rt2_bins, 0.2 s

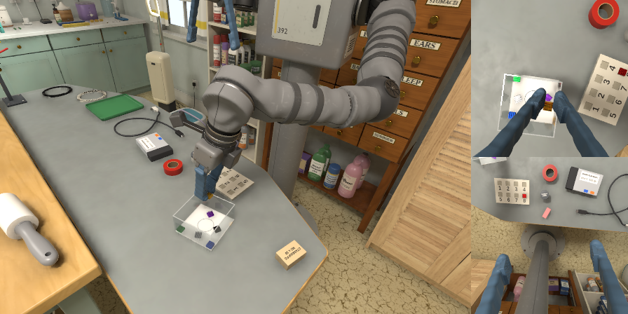R 400 -115 332, 0 0 -100, 8 -100 0, 124. L 654 57 82, 3 -25 -97, -100 -6 -2, 13. Camera 977 344 495, -67 -44 -60, -56 83 3

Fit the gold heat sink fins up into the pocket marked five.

0 128 128 128 128 128 128 0 91 130 129 128 129 114 235
